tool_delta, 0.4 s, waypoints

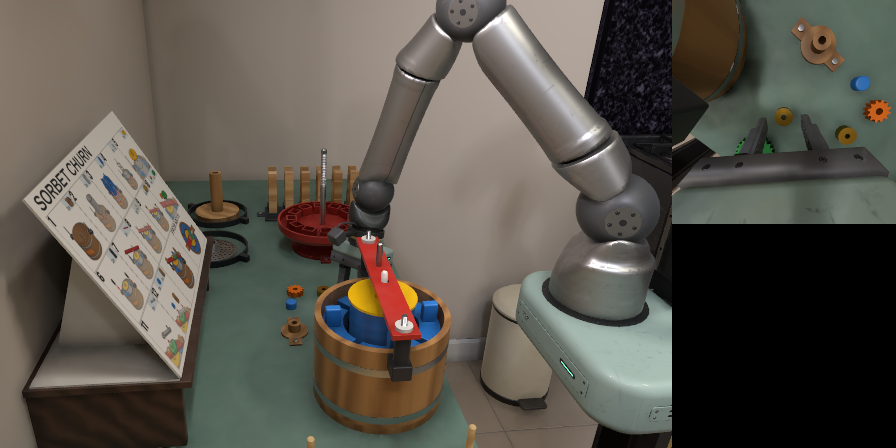R 53 593 941, -12 98 -17, -80 0 60, 48. Base. Camera 632, 1 41 91, 100 -3 0

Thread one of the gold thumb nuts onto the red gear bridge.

R500500524500500500500 B500500500
